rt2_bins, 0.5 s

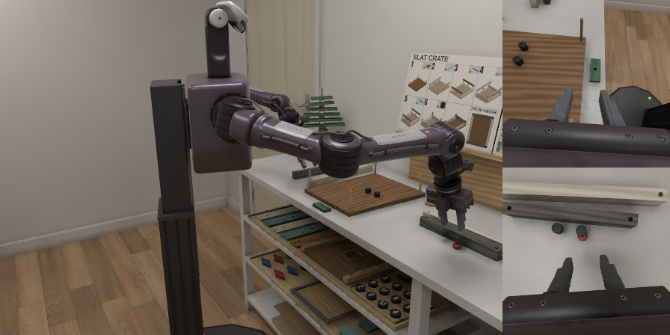R 656 -338 100, 30 17 -94, 49 -87 -1, 40. L 393 201 135, 21 -67 -71, -95 -30 0, 39. Base. Camera -61 -1438 668, 13 94 -30, 99 -15 -4

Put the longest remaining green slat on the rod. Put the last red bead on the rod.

0 128 130 128 127 128 128 162 128 130 128 127 128 128 164 128 130 128
